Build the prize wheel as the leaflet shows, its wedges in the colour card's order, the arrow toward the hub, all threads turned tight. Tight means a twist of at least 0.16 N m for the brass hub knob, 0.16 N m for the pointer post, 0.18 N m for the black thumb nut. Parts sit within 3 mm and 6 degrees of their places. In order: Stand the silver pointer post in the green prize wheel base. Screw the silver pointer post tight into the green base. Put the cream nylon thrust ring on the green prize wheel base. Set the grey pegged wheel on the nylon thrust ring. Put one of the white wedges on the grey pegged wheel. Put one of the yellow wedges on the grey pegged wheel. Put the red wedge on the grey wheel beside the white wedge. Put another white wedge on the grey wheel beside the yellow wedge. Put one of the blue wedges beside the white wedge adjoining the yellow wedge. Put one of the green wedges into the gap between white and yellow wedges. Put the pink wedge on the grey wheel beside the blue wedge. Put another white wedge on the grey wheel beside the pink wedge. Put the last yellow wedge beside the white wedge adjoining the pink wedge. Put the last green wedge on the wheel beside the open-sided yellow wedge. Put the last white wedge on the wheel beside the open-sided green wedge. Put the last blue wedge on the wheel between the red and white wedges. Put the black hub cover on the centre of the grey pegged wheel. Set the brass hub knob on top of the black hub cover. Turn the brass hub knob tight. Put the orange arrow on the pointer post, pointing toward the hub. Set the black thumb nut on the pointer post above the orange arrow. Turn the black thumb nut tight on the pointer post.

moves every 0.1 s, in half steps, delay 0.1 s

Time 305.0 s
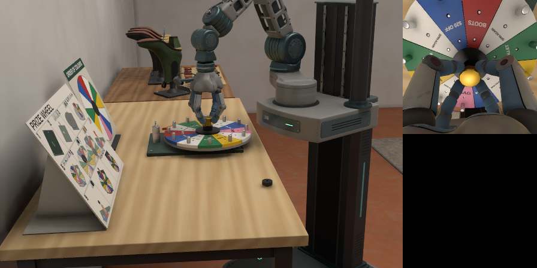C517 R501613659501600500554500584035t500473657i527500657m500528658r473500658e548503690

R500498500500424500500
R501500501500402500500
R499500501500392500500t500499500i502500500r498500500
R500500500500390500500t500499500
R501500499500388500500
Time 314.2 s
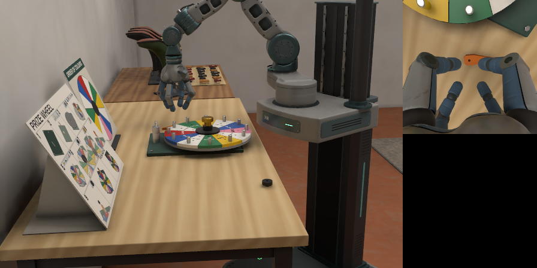C517 R472616711501600500406501534048t500466657i533500657m500533657r467500657e531510708

R500514497
hold
hold
hold
hold
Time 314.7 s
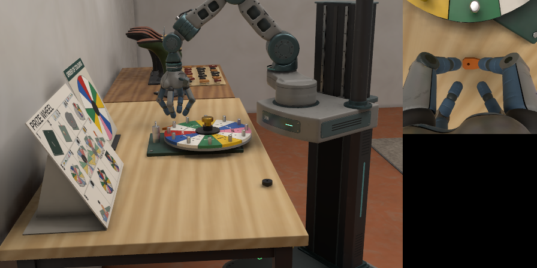C517 R472621711500600501404500528048t500466657i533500657m500533657r467500657e529511708

R500516500t500499501i499500500
R500534500t500502500i494500499m500496499r505500499
R501546499t500502500i498500500m500499500r502500500e484524501
R501544499499500501500i496500499m500496499r504500499
R501534501t500499501i501500501m500502501r499500501
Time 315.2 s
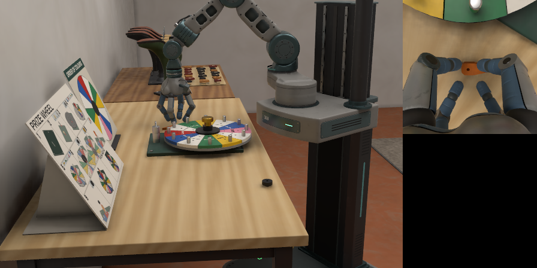C517 R472628711500600500404500528045t500468657i530500657m500531657r469500657e526514708

R501520501t500502499i496500499m500497499r504500499
R500510500t500500501i501500501m500502501r499500501
Rt500501500i502500500m500500501
Rm500501501
hold
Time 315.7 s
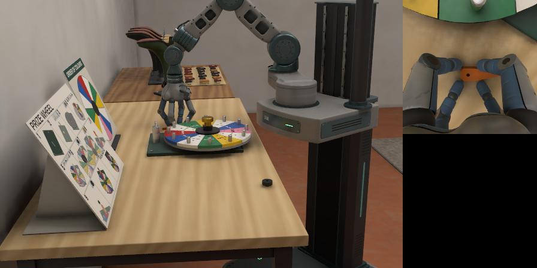C517 R472632711500600500404500528045t500468658i530500657m500531657r470500657e524517708

Rt500505500i495500500m500495500r505500500
Ri496500500
Rt500505500i496500500m500495500r505500500
Rt500505500i495500500m500495500r505500500
Rt500505500m500495500r505500500
Rt500501499i499500499m500498499r502500499
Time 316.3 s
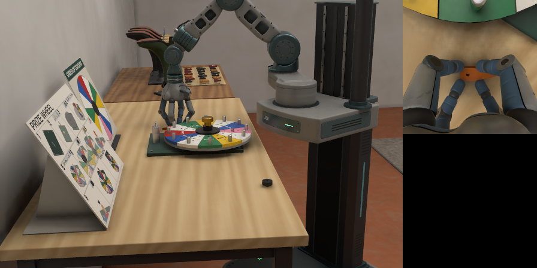C517 R472632711500600500404500528034t500474658i527500658m500527658r475500658e524517708

Rt500505497i492500496m500491496r509500496
Rt500509495i485500493m500484492r516500492
Rr515500493
Rt500503499i492500497m500493497r507500497
R500502500t500499501i496500499
R500496500t500500501i495500498m500495498r502500499
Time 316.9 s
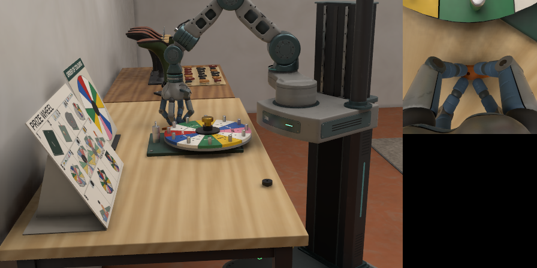C517 R472631711500600500404500528021t500481654i523500656m500521655r483500654e524516708

R500488500t500501500i493500498m500494498r503500499
R500480500t500502499i492500497m500493497r504500498
R500478500t500503498i491500496m500492496r506500497
hold
R500496500t500503499
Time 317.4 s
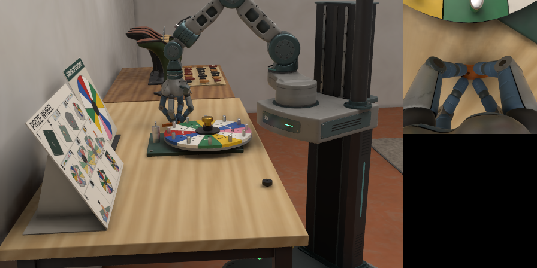C517 R472628711500600500404500528021t500480655i522500656m500520655r483500654e526515708

hold
Ri490500495m500491496
R501496499500496500500t500504498r507500497
R497482491500476500500i489500495m500490496
R495466480500450500500m500490495r508500496
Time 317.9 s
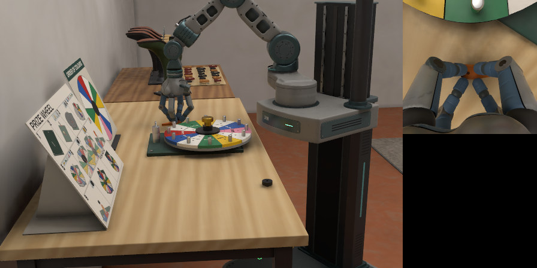C517 R472627711500600500403500525021t500480655i522500656m500520655r483500654e526514708

R490458460500424500500t500505498i488500494m500489495r509500496
R486456444501406499500t500506497i486500493m500487493r510500494
R482458434501400499500i485500493m500486493r511500494e504494472
R482462429500398500500
R482466429500396500500
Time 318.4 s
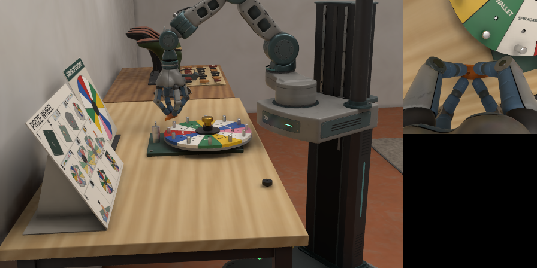C517 R469616698500600500413500450021t500480655i522500656m500520655r483500654e528511703

R480470426500396500500t500506497
R480472426499396499500
R482472426499396499500
R480474426500398500500
R481474424500398500500e484508468
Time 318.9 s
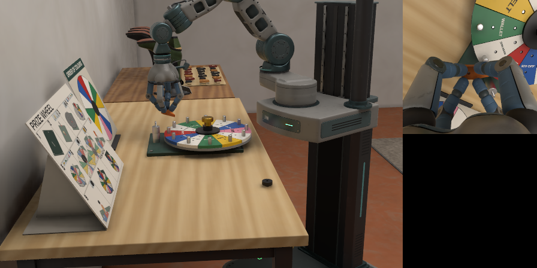C517 R464608678501600500491500400020t500481654i523500656m500520655r484500654e525509695

R482474426500398500500
R484476430500402500500
R483480441499418501500
R487484454499438501500
R494488473500460500500
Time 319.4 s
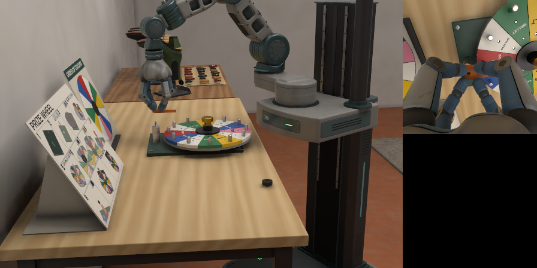C517 R459602660500600500569500427020t500481654i523500656m500520655r484500654e521510687

R495494483500476500500
R497498491500488500500
hold
hold
hold
hold
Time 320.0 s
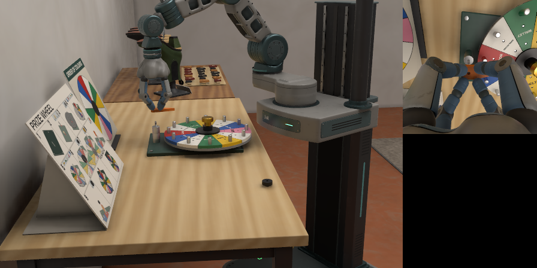C517 R458601657500600500580500440020t500481654i523500656m500520655r484500654e519510684

R499504501500502500500
R499510501
R500512500500502500500
R500512500
R501512501
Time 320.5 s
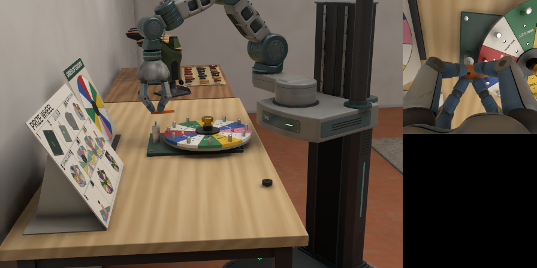C517 R458602657500600500579500438020t500481654i523500656m500520655r484500654e519510684

R501512501
R500512500
R500512500
R500512500
R500510500
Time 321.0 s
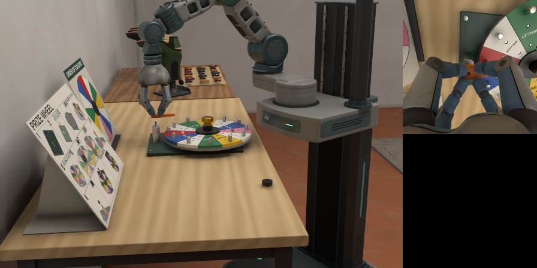C517 R458606657500600500579500438020t500481654i523500656m500520655r484500654e518511684

R500510500
R500512500
R500512500
R500510500
R500510500
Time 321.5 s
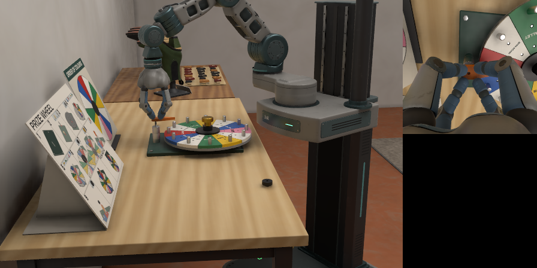C517 R458609657500600500579500438020t500481654i523500656m500520655r484500654e517512684

R500510500
R500510500
R500510500
R500510500e501510501
R500510500
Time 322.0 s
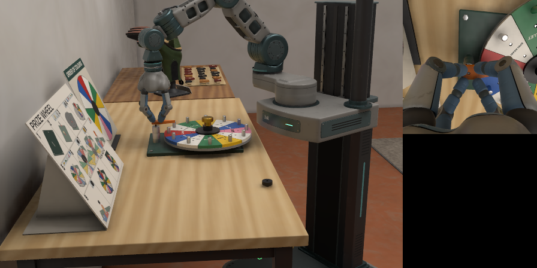C517 R458611657500600500579500438020t500481654i523500656m500520655r484500654e516513683

R500510500
R500512500
R500510500
hold
R500500500
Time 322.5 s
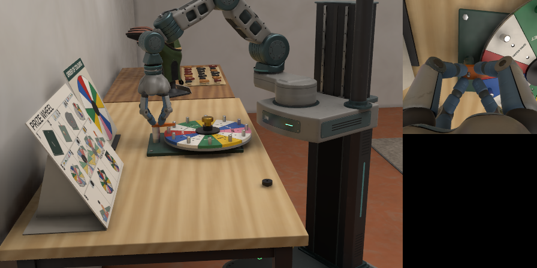C517 R458614657500600500579500438020t500481654i523500656m500520655r484500654e516515683

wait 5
Rt500504498i487500493m500489494r508500496
Rt500498501i495500497m500497498r499500500
Rt500490502i504500500m500507501r489500502
Rt500488503i508500501m500511502r485500503
Ri510500502m500512502r487500503
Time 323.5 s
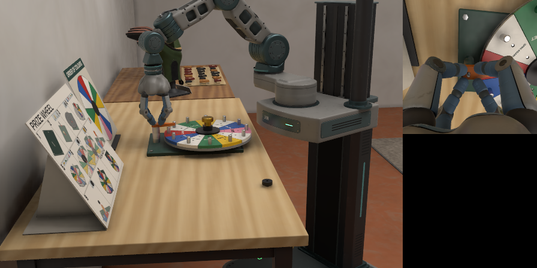C517 R458614657500600500579500438023t500479655i523500656m500521655r482500654e516515683

Ri506500502m500507502
R501490499i502500501
R501474499
R512464489
R526466472m500499500
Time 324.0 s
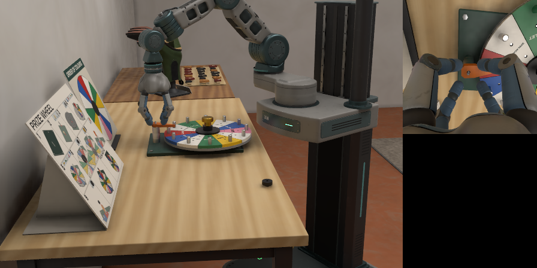C517 R458611657500600500579500438044t500469657i531500658m500532658r469500657e517514683

R547476450
R561486431
R573494417500498500500
R581500410
R585504409e532498467
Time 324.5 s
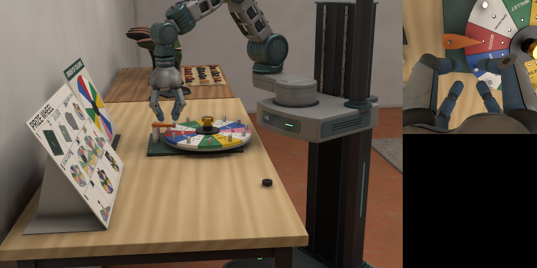C517 R471606643500600500579500439043t500469657i531500658m500531658r469500657e525509679

R585506409
R585508409
R583510408
R582510409
R582508409
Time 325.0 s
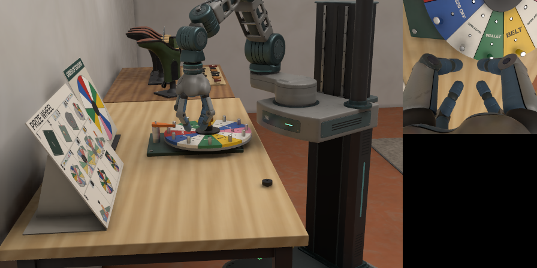C517 R493608618500600500579500439043t500469657i531500658m500531658r469500657e531508669

R583508408499498499500e516512452
R583508408e517520448
R583508411e513516444
R583510411e509512437
R582514409500498500500e509516428
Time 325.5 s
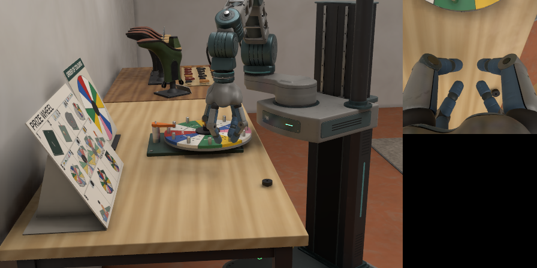C517 R515610594500600500580500439043t500469657i531500658m500531658r469500657e535511655

R582516409e514524427
R578520416
R567526428
R550530445
R532532464
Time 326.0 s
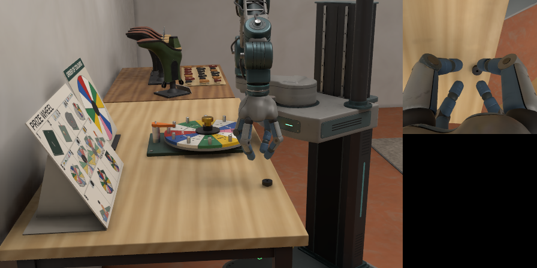C517 R536615571500600501580501440043t500469657i531500658m500531658r469500657e538517635

R516526482
R506514495
hold
hold
hold
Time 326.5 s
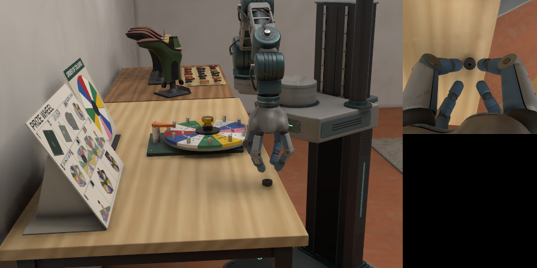C517 R540620566500600500580500440043t500469657i531500658m500531658r469500657e540521630

R499518501
R499536501
R499546501
R500546500e502524490
R500536500e502520493
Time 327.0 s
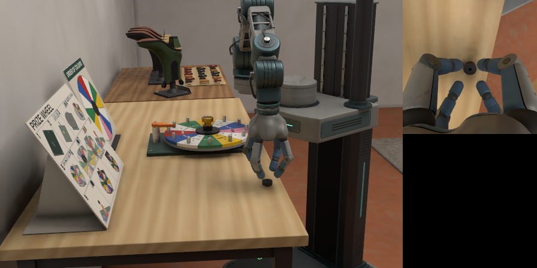C517 R540626566500600500580500440043t500469657i531500658m500531658r469500657e539523628

R500522500e501512499
R500510500
hold
hold
Rt500505500i495500500m500494500r504500500
hold
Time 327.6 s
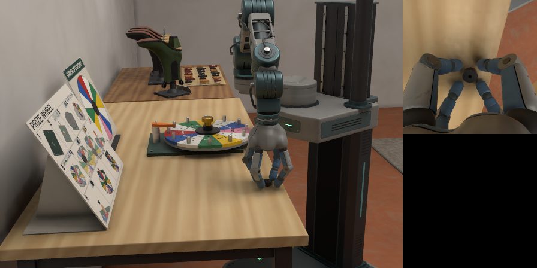C517 R540632566500600500580500440043t500469657i531500658m500531658r469500657e540527627

Rt500505500i494500500m500494500r504500500
Rt500505500i494500500m500494500r504500500
Rt500505500i494500500m500494500r504500500
Rt500505500i494500500m500494500r504500500
Rt500505500i494500500m500494500r504500500
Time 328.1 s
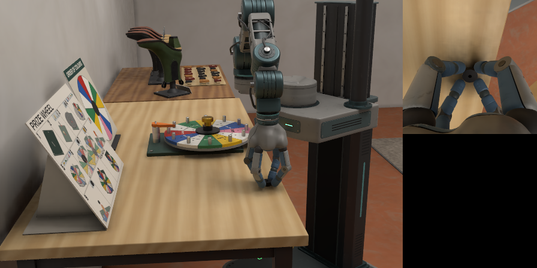C517 R540632566500600500580500440027t500477657i523500658m500522658r475500657e540527627

Rt500500499i499500499m500499499r504500500
Rt500499499i500500499r504500500
Rt500504498i494500497m500493497r503500498
Rt500509497i486500495m500486495r508500496
Rt500511496i483500493m500483493r511500494
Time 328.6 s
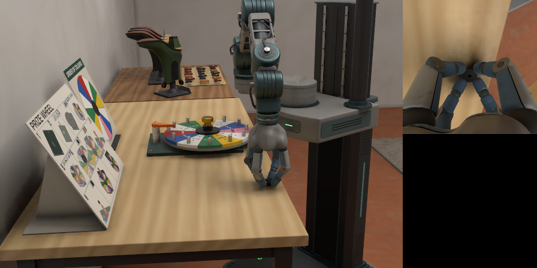C517 R540632566500600500580500440025t500478657i521500658m500521658r478500658e540527627

R500496500i485500493r512500494
R500482500499498501500
R496464504r511500495
R482454519500494500500
R465452539501488499500
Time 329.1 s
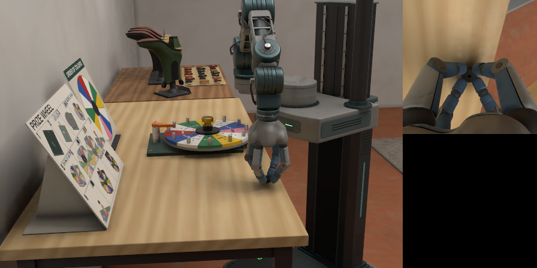C517 R540628567499600499581500441022t500479657i520500658m500520658r479500657e540524628

R446458559500484500500
R430464574500482500500t500510496i485500493m500484492r512500495
R422470584500480500500t500511496i483500492m500482491r514500494
R418474588500478500500t500512495i481500491m500480490r516500493e484474573
R417478589503478500500t500513494i480500490m500479489r517500492
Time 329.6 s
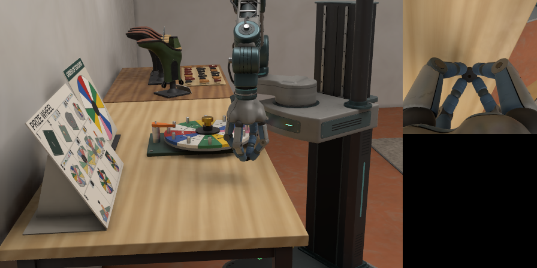C517 R525617583500600499588500453022t500479657i520500658m500520658r479500657e535514644

R418480591503480500500
R417482587501480501500
R417482589500480500500
R418482591500480500500
R417482589501478501500e487492551
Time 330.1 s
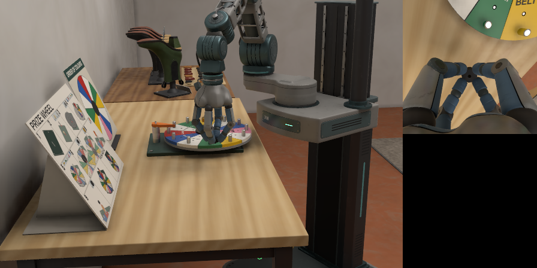C517 R503612607500600499596500471021t500480657i519500658m500520658r479500657e531508662

R417482587501478501500e490500548
R418482588501480501500
R417482589501480501500
R415482588500478500500
R418482588500478500500
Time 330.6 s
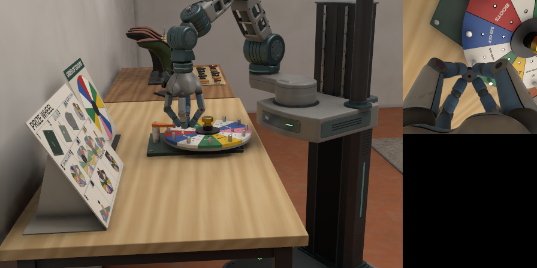C517 R481607631500600499600500490021t500480657i519500658m500520658r479500657e527507675

R421482585501480501500
R431484576501482501500
R442488563501486501500
R456490547501490501500
R469492532501492501500
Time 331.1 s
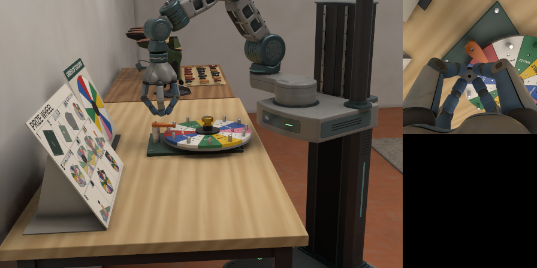C517 R462603652500600499600500507021t500480657i519500658m500520658r479500657e520508683

R481496518t500509496i486500493m501485492r511500494
R488498511500498500500
R494500505500498500500m501485492e497508503
Rm501484493e503506503
hold
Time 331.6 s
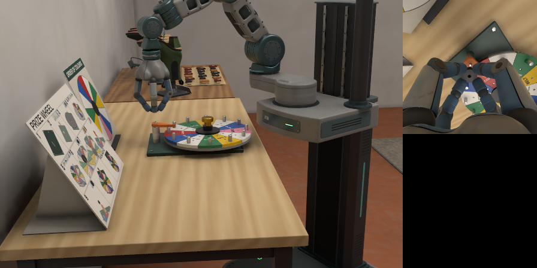C517 R457602658500600499599500512022t500480657i520500658m500520658r479500657e518509684

hold
hold
R501504501
R501508501
R503512500
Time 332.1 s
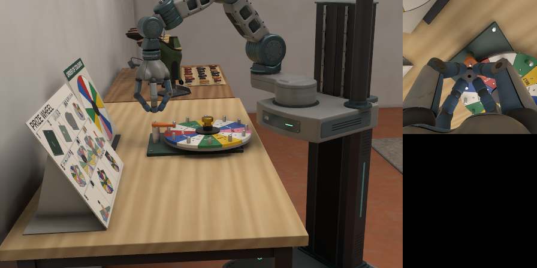C517 R457602658500600499599500512022t500480657i520500658m500520658r479500656e518509684

R501512499
R500510500
R500510500
R500512500
R500512500
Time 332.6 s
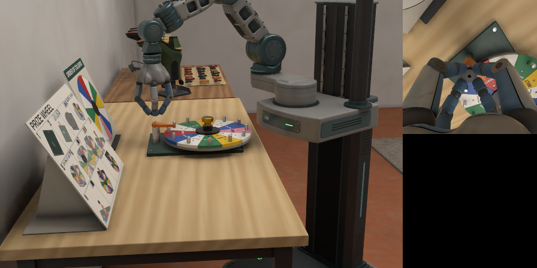C517 R457605658500600500599500512022t500480657i520500658m500520658r479500656e518510684

R500512500
R500512500
R500512500
R500510500i485500493m501484492r511500495
R500510500m501484492
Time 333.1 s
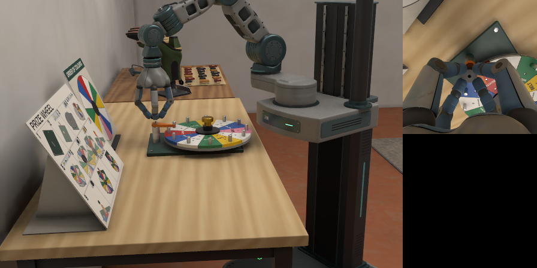C517 R457608658500600499599500512022t500480657i520500658m500520658r479500656e517511684

R500508500m501484492
R500508500m501484492
R500508500m501484492
R500508500m501484492
R500506500m501484492
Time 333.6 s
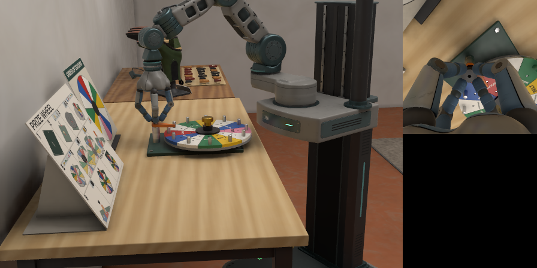C517 R457611658500600500599500512022t500480657i519500658m500520658r479500657e516512683

R500506500i484500492m501483492r512500495
R500500500t500511495i483500491m501482491r514500494
Ri482500491m501481490r515500493
Rm501481491
Rm501481491
Rm501481491
Rm501481490
R499500499500506500500t500509496i486500493m501485492r511500495
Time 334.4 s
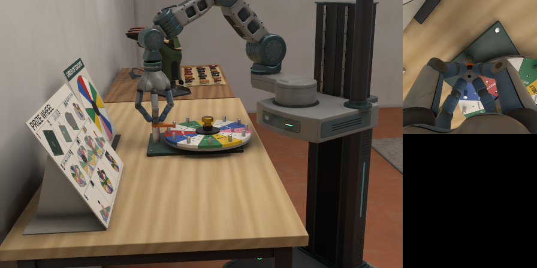C517 R457611658500600500599500512021t500480657i519500658m500520658r479500657e516512683

R499500499500526500500m501485493
R500500500500552500500m501485493
R500500500500582500500m501484493
R500502500500604500500t500510496i484500492m501483492r512500494
R500502500500614500500t500511495i483500491m501481491r514500493
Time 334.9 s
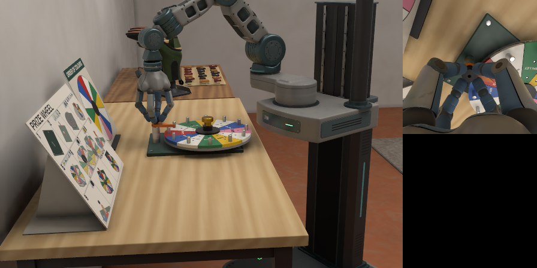C517 R457611658500600500597500476022t500479657i519500658m500520658r479500657e516511683

R499500501500616500500t500512494i481500490m501480489r516500492e501504501
R499500501500618500500i480500490m501479489r517500492
R499500501500618500500m501479489
R499502501499618499500m502479489
R499500501499616499500m502479489
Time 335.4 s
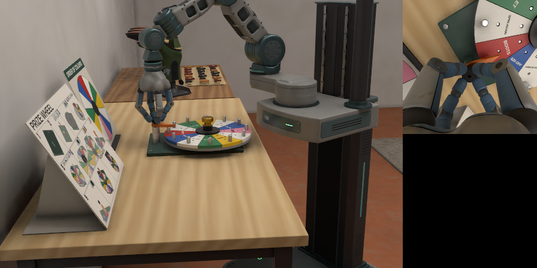C517 R457611657500600500526500404021t500480657i519500658m500520658r479500657e516511683

R499500501500616500500m502479489
R499502501500618500500m502479489e500502500
R499500501500618500500m502479489
R499500501499616499500m502479489
R499502501499616499500m502479489
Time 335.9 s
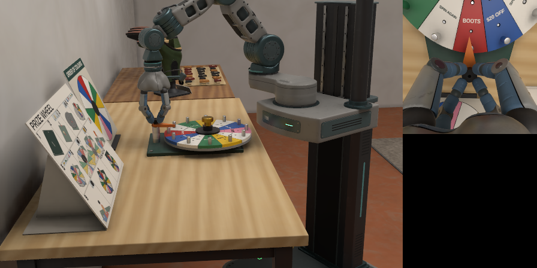C517 R457611657499600500428499431021t500480657i519500658m500520658r479500657e515510682

R500500503500618500500m502479489e501502501
R500500503501618499500m502479489
R500500503500616500500m502479489
R500502503500616500500i480500489m502479489
R501500501499618499500m502479489
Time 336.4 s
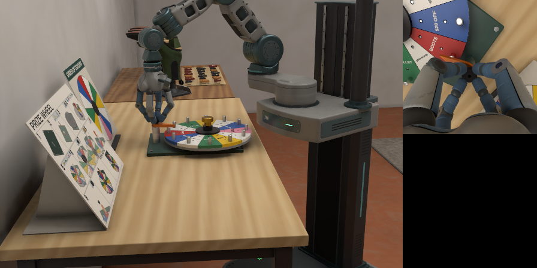C517 R457611657500600500405500530021t500480657i519500658m500520658r479500657e515510682

R501500501499618499500m502479489
R501500501500616500500m502479489e500502500
R501500501500616500500m502479489
R501500501499616499500m502479489
R500502500499618499500m502479489
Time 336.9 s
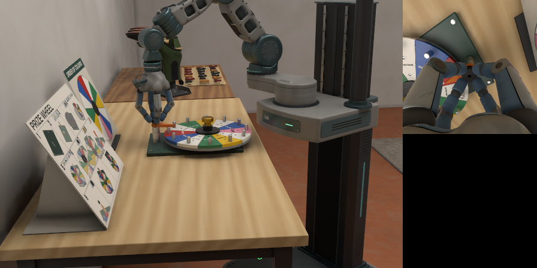C517 R457611658499600500481500598021t500480657i519500658m500520658r479500657e515509682

R500500500500614500500m502479489
R500500500500600500500m502479489e500502500
R500500500500580500500m502479489
R500500500500546500500i480499490m502479489
R500500500500516500500i480499490m502479489
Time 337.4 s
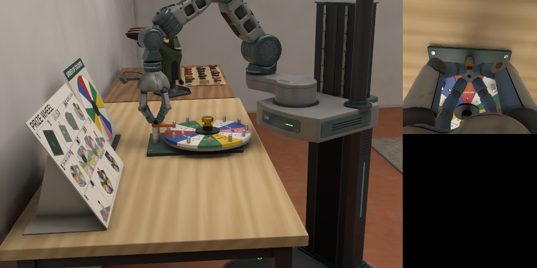C517 R457611658500600500568500573021t500480657i519500658m500520658r479500657e514509682

R500500500t500510496i483499491m502482491r514499493
Rt500508497i485499493m502485493r511499495
Rt500506498i489500495m501489495r508500497
R500500500500498500500t500502499i497500499m500497499r502500499
R500502500500490500500t500499500i501500500m500501500r499500500
R500502500500470500500t500497500i503500500m500503500r497500500
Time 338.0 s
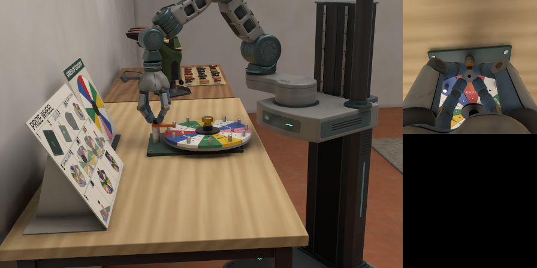C517 R457611658500600500573500569023t500479658i520500658m500520658r478500657e514509682

R500502500500448500500t500495499i506500499m500506499r495500499
R500500500500418500500t500495499i507500499m500507499r494500500
R500500500500396500500t500497499i504500499m500504499r497500500
R500500500500386500500t500499501r500500501
R500500500500384500500e504506504
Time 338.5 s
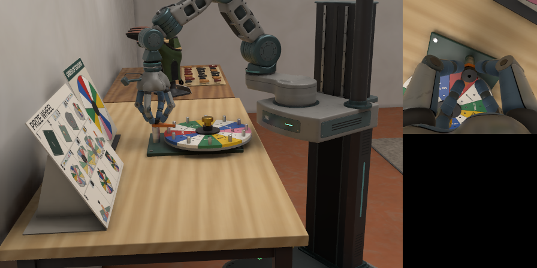C517 R457611658500600500523500597035t500473657i527500657m500527658r473500657e514509682

R500500500500384500500
R500500500500384500500t500501500
R499500499500384500500
R500500500500384500500
R501500501500384500500e503504503
